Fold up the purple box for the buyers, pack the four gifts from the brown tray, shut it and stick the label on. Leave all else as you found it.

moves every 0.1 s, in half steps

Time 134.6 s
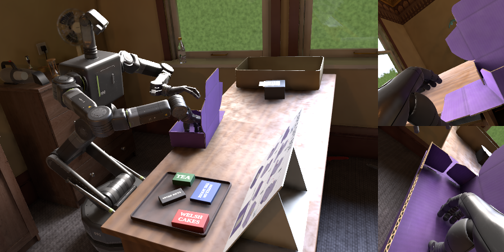C526 R486662559501600500554499584047t515515624i521578625m504578625r488578622l472580609e400615520 L484651634561571466428568513089t515505624i521402625m504401625r488401621l472402606e444632733

L460530526494496463500e465524513
L462530525494494463500
Rt499506500 L463528523493494467500
L475518514494498478500
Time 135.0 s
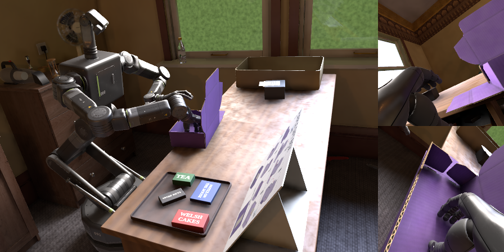C526 R486662559501600500554499584047t515516624i521578625m504578625r488578622l472580609e400615520 L476656640578552465447584507089t515505624i521402625m504401625r488401621l472402606e437638735

hold
hold
hold
hold
hold
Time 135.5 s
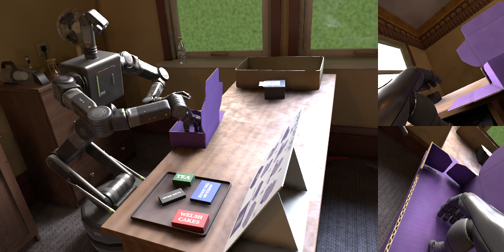C526 R486662559501600500554500584046t515516624i521578625m504578625r488578622l472580609e400615520 L475657640580548464451587506089t515505624i521402625m504401625r488401621l472402606e436639735

L505500497
Ri501503500 L507500496
hold
hold
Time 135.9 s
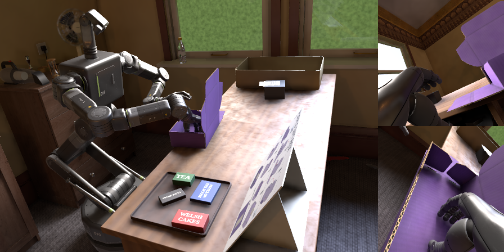C526 R486662559501600500554500584046t515516624i521578625m504578625r488578622l472580609e400615520 L475657640580548464451587506089t515505624i521402625m504401625r488401621l472402606e436639735

Ri501502501 L501500498
L501504498
L502532501
L504568501
L504592501
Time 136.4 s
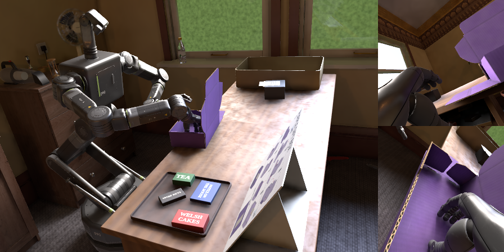C526 R486662559501600500554499584046t515516624i521578626m504578625r488578622l472580609e400615520 L475661640580548464451587506089t515505624i521402625m504401625r488401621l472402606e435641735

L507594498e491530479
L514594494e495530472
L525588490e498532468
L535562487
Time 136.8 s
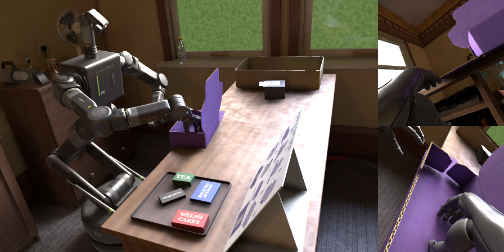C526 R486662559501600500554499584046t515516624i521578626m504578625r488578622l472580609e400615520 L477680640580548464451587506089t515505624i521402625m504401625r488401621l472402606e433647729

L544524485
L553502481
Rt498505500 L557496480
L539488486
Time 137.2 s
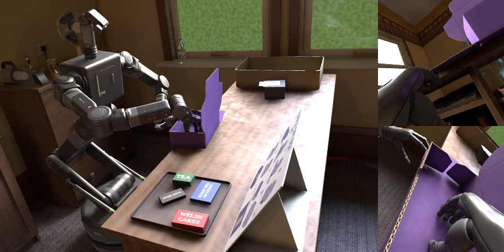C526 R486662559501600500554499584046t515516624i521578626m504578625r488578622l472580609e400615520 L488685636580548464451587506089t515505624i521402625m504401625r488401621l472402606e436649725

L516474494499502502500
L501462502498504506500
Ri500502500 L501452504495508509500
L504448501495508511500e515460527
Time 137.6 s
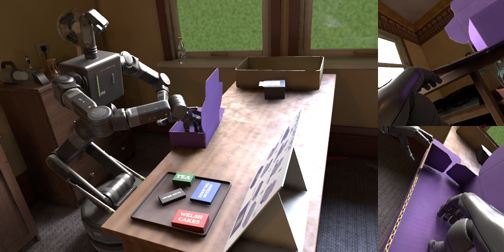C526 R486662559501600500554500584046t515516625i521578626m504578625r488578622l472580609e400615520 L490678636577550461448585506089t515505624i521402625m504401625r488401621l472402606e437645728

L507446496495508511500m500500501e517462521
L508444488495504511500e515470512
L507442481497504510500
L507440473497502510500
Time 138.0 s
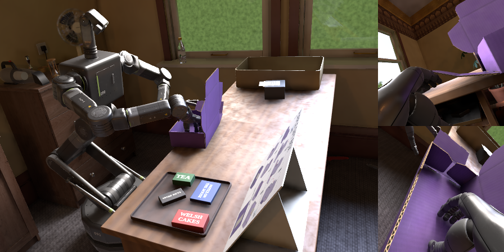C526 R486662559501600499554500584046t515516625i521578625m504578625r488578622l472580609e400615521 L491667634572554456442581505089t515505624i521402626m504401626r488401621l472402606e441638732

L509440467499500512500
Rt498505499 L505442460501500513500
L501446457501500513500
L494452455503498511500i500499500e530510460
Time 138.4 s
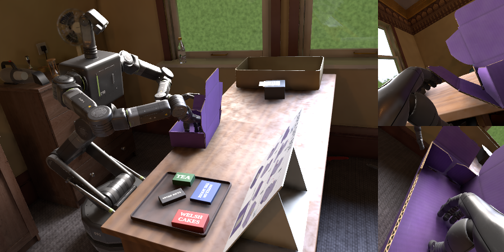C526 R486662559501600500554500584047t515516624i521578625m504578625r488578622l472580609e400615521 L491656627567560456435576505089t515505624i521402626m504401626r488401621l472402606e445638728

L488456451505496512500m500500499e533516447
L485460448505494512500i500499499e532522436
L488466447505494512500e528524429
Ri501502501 L486474444502490509500e522530419
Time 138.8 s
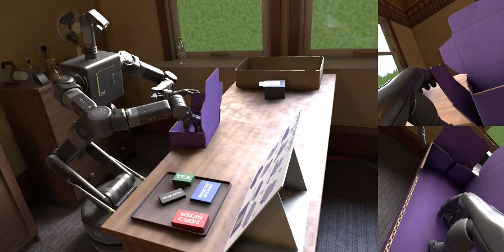C526 R486662559501600500554499584047t515516624i521578625m504578625r488578622l472580609e400615520 L488648617563566460429570504089t515505624i521402625m504401625r488401621l472402606e451642716

L484482444498488508500i500499500e514536411
L487492451497488503500e507532421
Rt498506500 L493494457
L499498466502498499500
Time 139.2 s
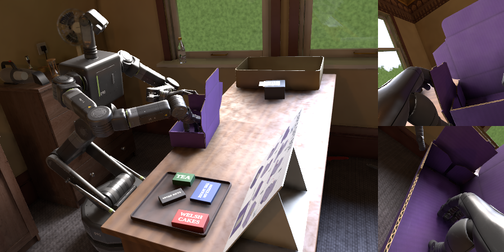C526 R486662559501600500554499584047t515516624i521578626m504578625r488578622l472580609e400615520 L486645608564568464427568498089t515505624i521401625m504401625r488401621l472402606e453648700

L502500476
L502502484504504499500
L503502490502508499500
R496528501499498502500t498505500
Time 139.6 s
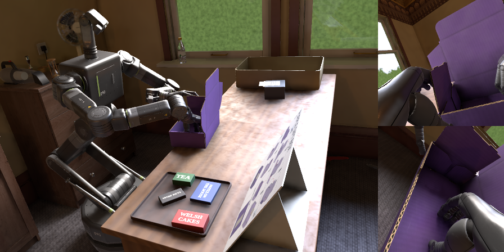C526 R486662559501600500554499584046t515516624i521578626m504578625r488578622l472580609e400615520 L486645604564568464428569501089t515505624i520401625m504401625r488401621l472402606e454648697

Ri500501500 L502500499i501501501
hold
hold
Ri501501500 L504496507505520504500t500498500i501502500m500503500r500503500l500502501
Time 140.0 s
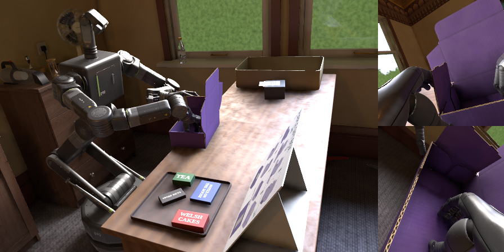C526 R486662559501600500554500584046t515516624i521578625m504578625r488578622l472580609e400615521 L486645604564568463428569502089t515505624i521401626m504401625r488401621l472402606e454648698

L508492517510538509500t500492500i500507500m500508500r500509500l500507503
L513488522515548514500t500488500i500511500m500513501r500513500l500511504
L514488518519552514500t499489500i500511500m500513501r500513500l500511503e518408594
L517490513517556507500t499489500i500511500m500512500r500512500l500508501e509406589
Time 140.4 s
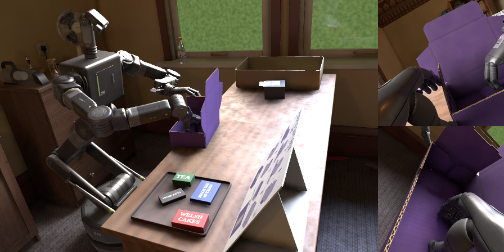C526 R486662559501600500554500584046t515516624i521578625m504578625r488578622l472580609e401615521 L487644607546576454428562530068t515495625i520410626m504413626r488413621l473412609e457635715

L518494509513558497500t500489500i501511500m500505500r500505500l500504500e498414582
L519500505505560491500t500497500i501510500m500505500r500505500l500503500
L520502501500562485500t500497500i501504500m500503500l500504500
L520506495494560484500t500502500i501500500m500501500
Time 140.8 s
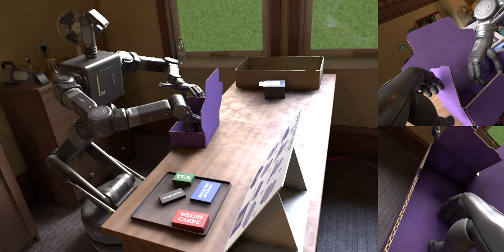C526 R486662559501600499554500584046t515516624i521578625m504578625r488578622l472580609e401615520 L490643608531577444446562557052t515487625i520419626m504420626r488420621l473417610e455620728

L518506488492558483500t501486498i500506499m500504499
Ri500501501m499501501 L515506481492554485500t502471494i500514498m500508498
L515506477493554488500t503464490i500519497m500511498
L511510474498552493500t499509501i501498501m500498501
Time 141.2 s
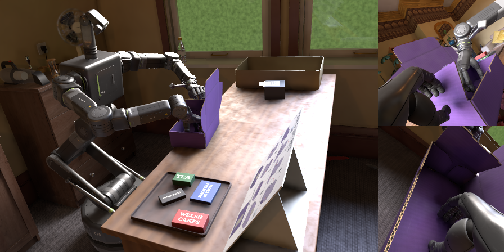C526 R486662559501600500554500584046t515515625i521577625m504577625r488578622l472580609e400615520 L494644606512571430483571568018t517463620i520431624m504428624r488421621l473420609e459612727

L507514473505550495500i502490502m500494501
Ri501502501 L506518471512544495500i502484503
L502518469516538496500i502484502
Rt499507500 L500520471524534496500i501489501
